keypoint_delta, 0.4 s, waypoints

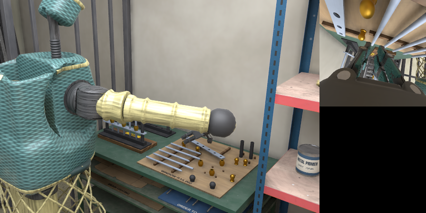R 158 822 1785, -61 60 51, -64 0 -77, 21. Base. Camera 915, 0 33 94, 100 0 0

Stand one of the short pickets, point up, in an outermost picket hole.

R497546499501499501501499501 B500500500
